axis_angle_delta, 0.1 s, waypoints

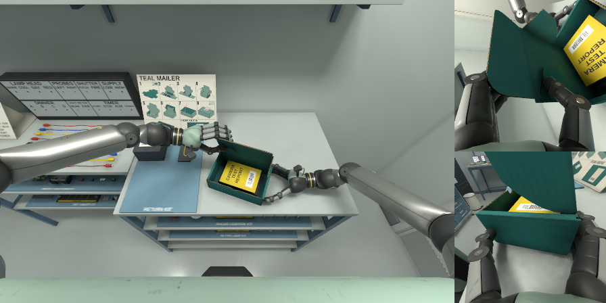R 483 -161 895, 5 97 -24, 100 -5 0, 125, tips 0 -69 147, 23 74 146, 0 74 145, -23 74 145. L 552 8 1069, 9 -96 -27, -7 26 -96, 45, tips 0 33 145, 23 -33 147, 0 -30 147, -23 -30 146. Base. Head 0 52. Camera 130 -1 1559, 61 0 -79, 0 -100 0

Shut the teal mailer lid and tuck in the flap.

right position: -0.1 0.1 0.0; rotation: -0.49 0.84 -0.25 0.3; gripper: 10.9; thumb: 0.0 1.0 0.3; index: 0.0 -0.7 0.3; middle: 0.0 -0.7 0.3; ring: 0.0 -0.6 0.3
left position: -0.5 0.0 -0.6; rotation: 0.10 -0.96 -0.26 9.0; gripper: 3.0; thumb: 0.0 -0.4 -0.1; index: 0.0 0.3 0.0; middle: 0.0 0.0 0.0; ring: 0.0 0.0 0.0
base: 0.0 0.1 0.0
head: -0.7 -0.1
